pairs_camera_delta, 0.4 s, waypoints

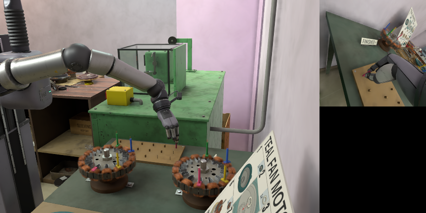R 56 119 976, 20 92 34, 26 29 -92, 0, tips 12 31 105, 14 46 106, 5 37 62, -8 34 55. Base. Camera 449, -3 -95 -31

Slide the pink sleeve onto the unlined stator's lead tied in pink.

position x=+0 y=-5 z=-2 thumb thumb_x=+0 thumb_y=+2 thumb_z=-1 index index_x=+1 index_y=-2 index_z=+0 middle middle_x=+0 middle_y=+0 middle_z=-1 ring ring_x=+0 ring_y=+0 ring_z=-1 | base forward=+0 left=+0 turn_left=+0.0
